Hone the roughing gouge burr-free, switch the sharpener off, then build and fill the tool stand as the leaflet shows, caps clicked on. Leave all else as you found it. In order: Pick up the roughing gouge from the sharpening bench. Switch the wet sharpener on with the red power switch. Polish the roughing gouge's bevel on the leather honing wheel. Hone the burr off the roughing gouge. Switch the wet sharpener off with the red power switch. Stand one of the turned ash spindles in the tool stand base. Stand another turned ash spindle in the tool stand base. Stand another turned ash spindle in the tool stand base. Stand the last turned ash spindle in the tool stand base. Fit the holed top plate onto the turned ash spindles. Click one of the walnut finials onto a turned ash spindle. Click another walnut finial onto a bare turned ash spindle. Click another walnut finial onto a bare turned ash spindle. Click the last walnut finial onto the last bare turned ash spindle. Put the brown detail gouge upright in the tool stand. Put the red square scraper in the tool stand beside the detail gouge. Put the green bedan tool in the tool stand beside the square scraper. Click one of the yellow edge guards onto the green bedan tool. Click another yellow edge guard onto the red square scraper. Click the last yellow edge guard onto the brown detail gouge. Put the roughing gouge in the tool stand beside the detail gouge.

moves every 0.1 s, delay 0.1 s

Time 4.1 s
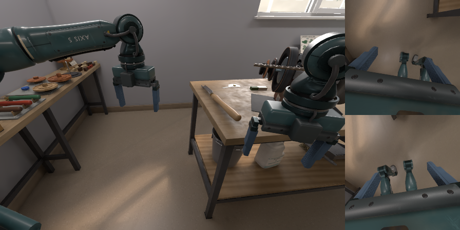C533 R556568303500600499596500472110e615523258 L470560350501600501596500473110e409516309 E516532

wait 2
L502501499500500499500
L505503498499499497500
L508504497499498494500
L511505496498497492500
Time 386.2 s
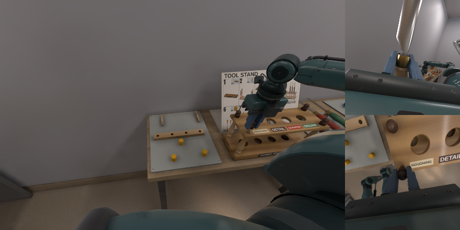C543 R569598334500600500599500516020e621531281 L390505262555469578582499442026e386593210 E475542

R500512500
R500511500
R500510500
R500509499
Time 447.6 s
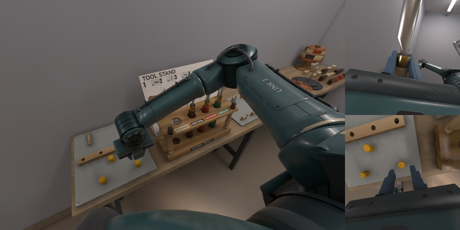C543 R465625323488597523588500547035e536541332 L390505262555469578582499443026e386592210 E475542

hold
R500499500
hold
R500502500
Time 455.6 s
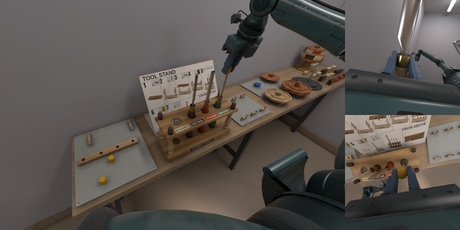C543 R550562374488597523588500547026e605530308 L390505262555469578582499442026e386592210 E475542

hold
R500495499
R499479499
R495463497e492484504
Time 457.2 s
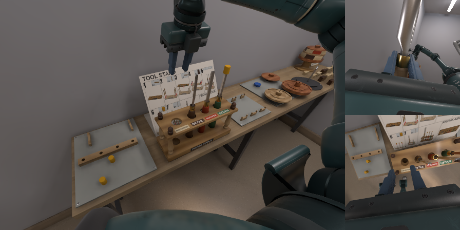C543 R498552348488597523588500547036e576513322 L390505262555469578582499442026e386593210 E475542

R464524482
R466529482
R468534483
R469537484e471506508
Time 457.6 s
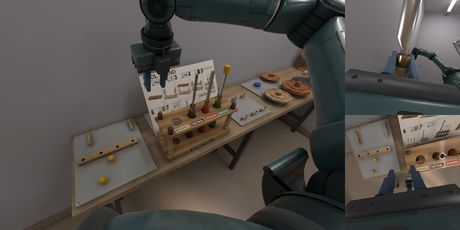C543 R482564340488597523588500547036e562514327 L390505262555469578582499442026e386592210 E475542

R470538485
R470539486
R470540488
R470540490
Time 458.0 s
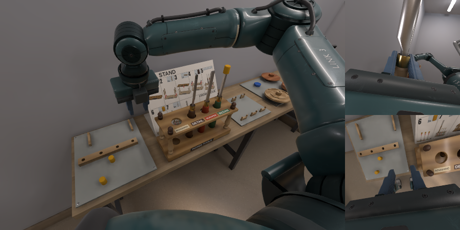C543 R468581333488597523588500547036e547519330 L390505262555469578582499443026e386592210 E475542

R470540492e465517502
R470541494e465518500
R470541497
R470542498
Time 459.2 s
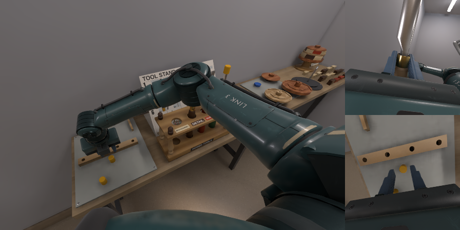C543 R435627329488597523588500547036e512545324 L390505262555469578582499442026e386592210 E475542

R500502501
R501514499
R501528498
R501530499
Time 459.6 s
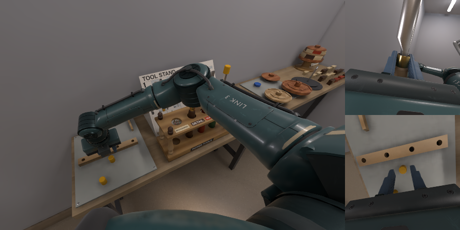C543 R436631329488597523588500547036e511550323 L390505262555469578582499442026e386592210 E475542

R500524499
R500514500
hold
hold
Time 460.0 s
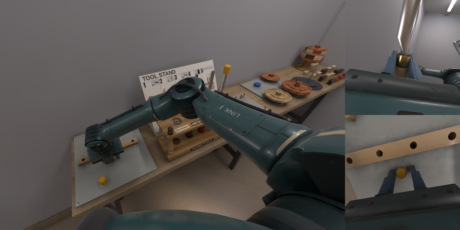C543 R436640328488597523588500547036e510554322 L390505262555469578582499442026e386592210 E475542

R501499500500500500464
hold
hold
R500500500
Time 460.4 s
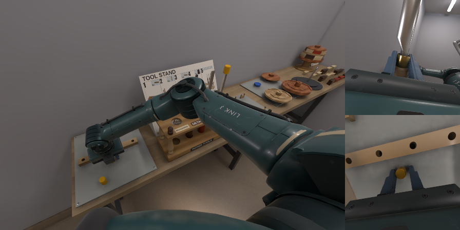C543 R436640328488597523588500547022e510554322 L390505262555469578582499442026e386592210 E475542

hold
hold
R500496500
R500478500e503484504
R502458500e506471507
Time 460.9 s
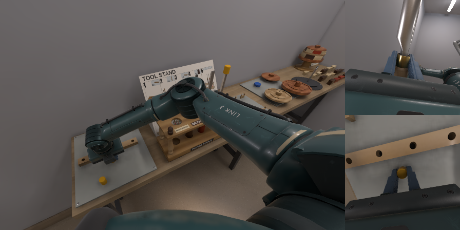C543 R436638328488597523588500547021e511551323 L390505262555469578582499442026e386592210 E475542

R509451501e514466510
R515452502
R521454504
R525455505
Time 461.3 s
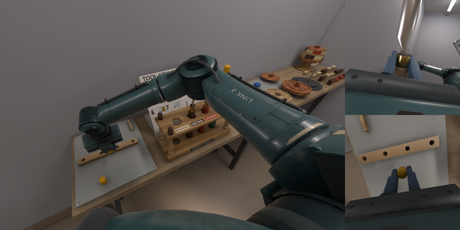C543 R440617329487596523588500547021e519537327 L390505262555469578582499442026e386592210 E475542

R527456505
R526456506e531472505
R527457506e529472502
R528458507
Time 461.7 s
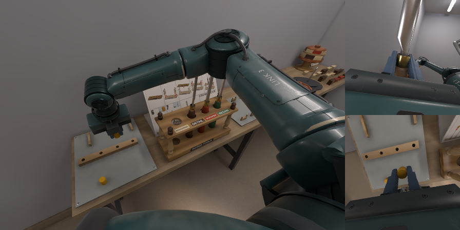C543 R452597332487596523588500547021e533525330 L390505262555469578582499442026e386592210 E475542

R530459508
R531462510
R533463512
R535465512
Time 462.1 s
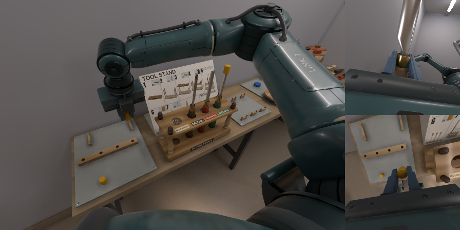C543 R465579336487597523588500547021e549518330 L390505262555469578582499442026e386592210 E475542

R536466513e537487493
R537467515
R538469515
R538469516
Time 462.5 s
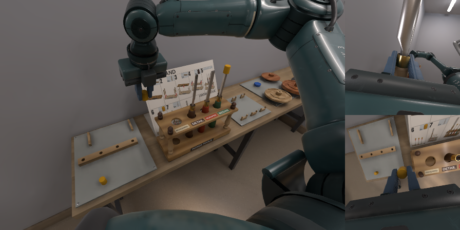C543 R481564342487597523588500547021e565514326 L390505262555469578582499442026e386592210 E475542

R538468516
R538469515
R538474516e527498488
R540480519e527501488
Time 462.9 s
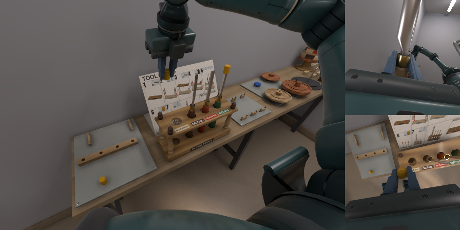C543 R498551349487597523588500547021e579513321 L390505262555469578582499442026e386592210 E475542

R542489522e527507489
R544497524e526511490
R544502525e524513490
R543504525e522513490
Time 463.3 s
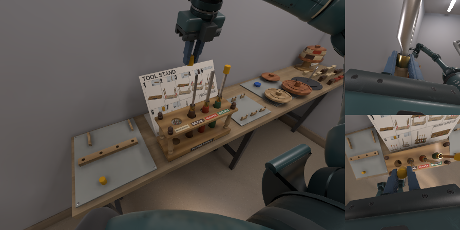C543 R517547359487597522588500547021e590518317 L390505262555469578582499442026e386593210 E475542

R539508522e519514491
R533510518e515511492
R520507511
hold
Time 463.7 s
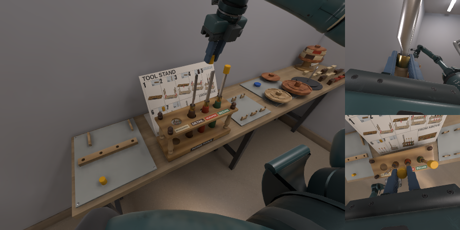C543 R533550368488597522588500547021e596522313 L390505262555469578582499442026e386592210 E475542

hold
hold
hold
hold
R502506496
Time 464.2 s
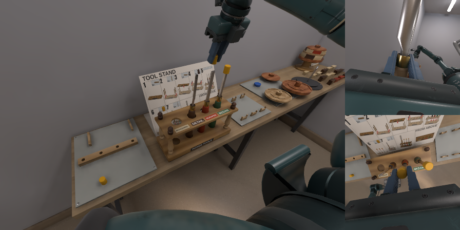C543 R533550368488597523588500547021e596522313 L390505262555469578582499442026e386592210 E475542

R504513492
R504514494
R502512498
R501512499
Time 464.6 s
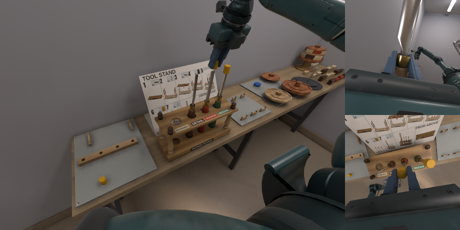C543 R534555366488597523588500547021e599525312 L390505262555469578582499442026e386592210 E475542

R500512500
R500511500
R500511500
R501510500
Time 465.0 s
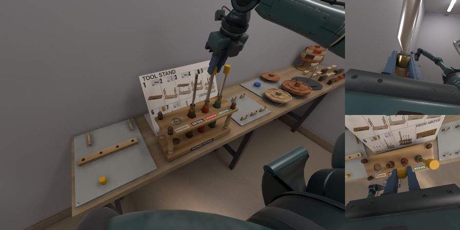C543 R534560366488597523588500547021e600527312 L390505262555469578582499442026e386592210 E475542

R501509500
R500509500
R501512500
R502513500
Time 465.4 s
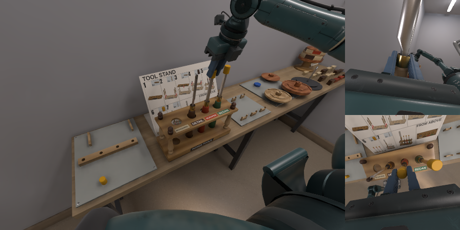C542 R534562366487596524588500547021e601528312 L390505262555469578582499442026e386592211 E475542

hold
hold
R501507501
R501502501498500499515
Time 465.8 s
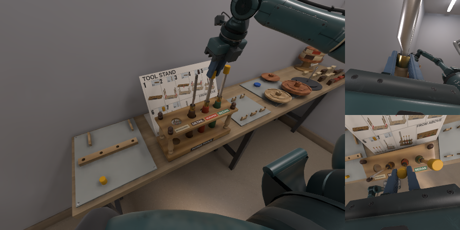C542 R534562366487596524588500547021e601528312 L390505262555469578582499442026e386593211 E475542

R501501501
hold
hold
R500496499
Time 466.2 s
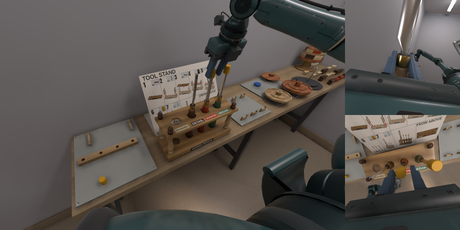C542 R534562366488597523588500547036e600527312 L390505262555469578582499442026e386592210 E475542

R499479499
R495463497e492484503
R481469490e487482506
R466485483e483485509
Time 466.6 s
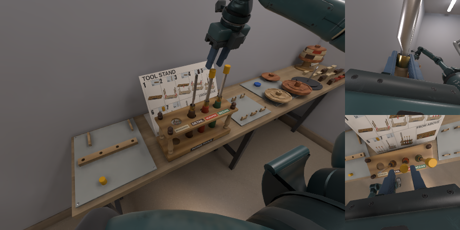C542 R530551364488597523588500547036e597522313 L390505262555469578582499442026e386592210 E475542

R457495479e478486512
R454499478e476487513
R453502477e473487513
R454504477e471488512
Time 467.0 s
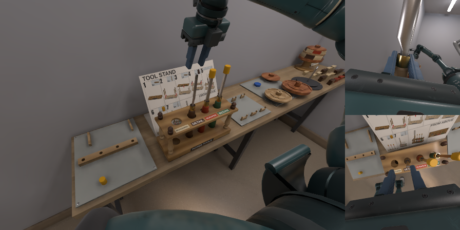C543 R511550354488597523588500547036e586516319 L390505262555469578582499442026e386592210 E475542

R456507478e471490511
R459512480e471491510
R461518481
R463524481
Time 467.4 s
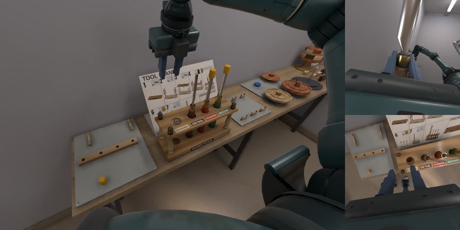C543 R492555345488597523588500547036e572512324 L390505262555469578582499442026e386592210 E475542

R465530482
R468534483
R469537484
R470538484
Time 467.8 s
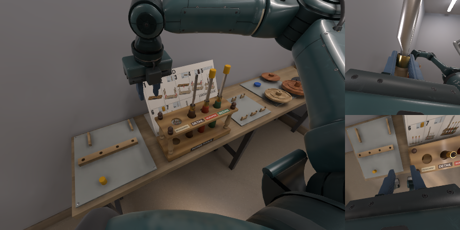C543 R477570337488597523588500547036e559515328 L390505262555469578582499442026e386592210 E475542

R470539483e468509506
R470539482
R471538482
R471538481
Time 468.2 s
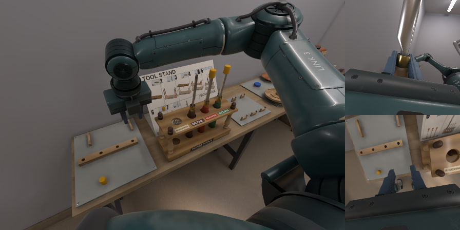C543 R464587329488597523588500547036e543521330 L390505262555469578582499443026e386592210 E475542

R471538479
R472538478
R473537479e463517494
R472538478
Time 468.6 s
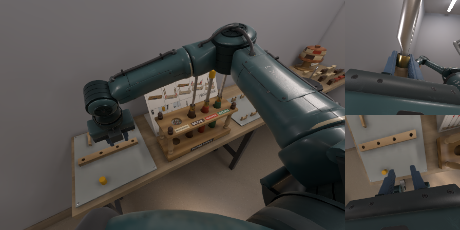C543 R451604320488597523588500547036e526529329 L390505262555469578582499443026e386592210 E475542

R472538477
R473537477
R473537478
R475534480
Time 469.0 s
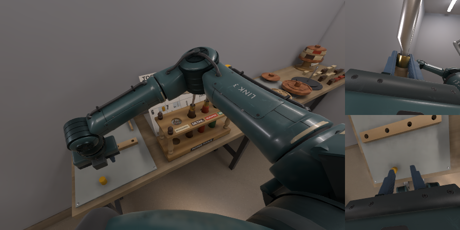C543 R439621310488597523588500547036e510541323 L390505262555469578582499442026e386592210 E475542

R484521487
Re494500496
hold
hold
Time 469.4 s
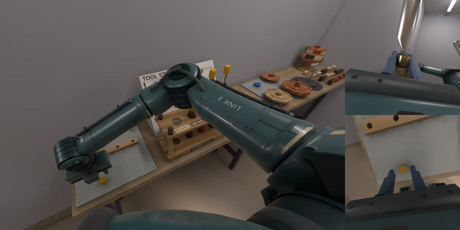C543 R434627306488597523588500547036e505544320 L390505262555469578582499442026e386593210 E475542

R500514499
R500528499
R501530499
R501523500
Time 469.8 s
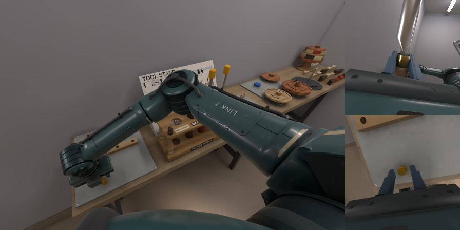C543 R435636306488597523588500547036e504550319 L390505262555469578582499442026e386593210 E475542

R500513500
hold
hold
R501500500500500500464
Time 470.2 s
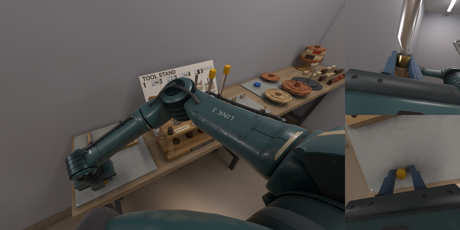C543 R435640306488597523588500547036e504552318 L390505262555469578582499442026e386592210 E475542

R501500500
hold
hold
R500496500
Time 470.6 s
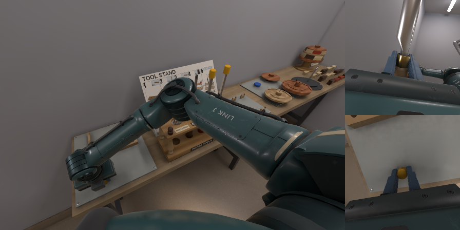C543 R435640306488597523588500547021e504552318 L390505262555469578582499442026e386593210 E475542

R500477500
R502457501e505471507
R509451506e513466511
R516453511e521470513
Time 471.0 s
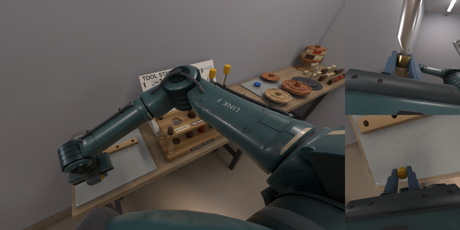C543 R436624307487596523588500547021e508542322 L390505262555469578582499442026e386592210 E475542

R522456515e528470514
R525458517
R527457519
R527458519
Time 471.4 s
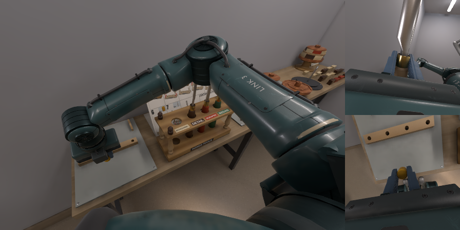C543 R447605315487597523588500547021e521530328 L390505262555469578582499442026e386592210 E475542

R527459519
R528459520e536477504
R529460520e537479502
R530462520e537482500
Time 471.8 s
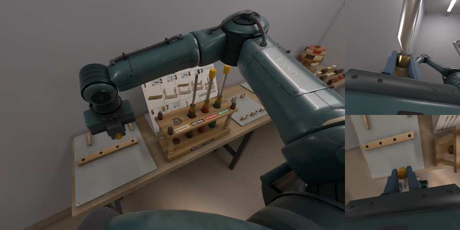C543 R459587324487597523588501547021e538520330 L390505262555469578582499442026e386592210 E475542

R532465521e538485498
R533466521
R535467522
R536468522
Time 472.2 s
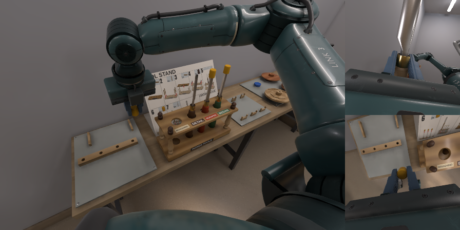C543 R474571333487597523588500547021e556515328 L390505262555469578582499442026e386592210 E475542

R536469522
R536469522
R537469522e532495489
R537469522e529495488
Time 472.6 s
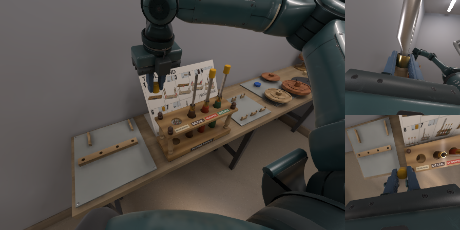C543 R490557343487597523588500547021e571513324 L390505262555469578582499442026e386592210 E475542

R536473522e526500490
R536478522e524503491
R535489522e523505491
R535498521
